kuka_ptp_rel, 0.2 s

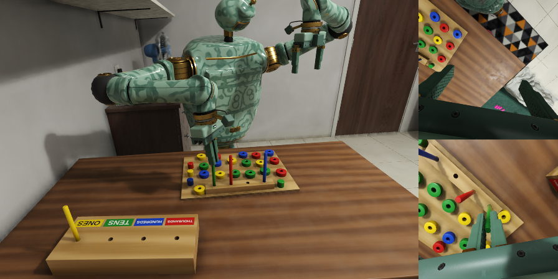R joints 102 68 -91 121 -123 98 -7, 451 -292 125, 11 8 -99, 50 -87 -1, 9. L joints 132 41 -83 116 -104 129 -147, 381 158 337, 0 0 -100, 0 100 0, 110. Torso joints 216. Camera 996 -588 477, -81 42 -42, 48 87 -5

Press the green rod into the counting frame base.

R: PTP_REL {A1 4.10, A2 0.53, A3 1.82, A4 -0.94, A5 1.83, A6 5.51, A7 -4.02}
R: GRIP(0.0)
L: PTP_REL {A1 -0.01, A2 -0.08, A3 -0.02, A4 -0.07, A5 -0.02, A6 -0.01, A7 0.00}
